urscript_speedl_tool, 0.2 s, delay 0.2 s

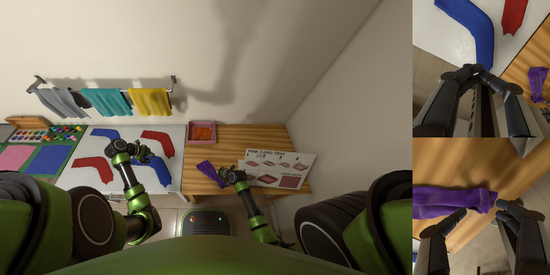R 113 940 262, 0 100 0, 71 0 -70, 52, tips 0 -35 146, 12 34 146, -12 34 147. L -349 777 333, -2 100 5, 91 0 42, 0, tips 0 4 144, 12 -4 146, -12 -4 146. Base. Head 0 57. Camera 1020, 0 84 54, 100 0 0

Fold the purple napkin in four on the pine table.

speedl(in_tool([-0.001, 0.000, -0.003, 0.00, 0.00, 0.00]), a=5) # right
rq_move(148) # right
set_thumb([0.000, 0.000, 0.000]) # right
set_index([0.000, 0.000, 0.000]) # right
set_middle([0.000, 0.000, 0.000]) # right
speedl(in_tool([0.000, 0.000, 0.000, 0.00, 0.00, 0.00]), a=5) # left
rq_move(255) # left
set_thumb([0.000, 0.000, 0.000]) # left
set_index([0.000, 0.000, 0.000]) # left
set_middle([0.000, 0.000, 0.000]) # left
set_base([0.000, 0.000, 0.00])
set_head([0.00, 0.00])
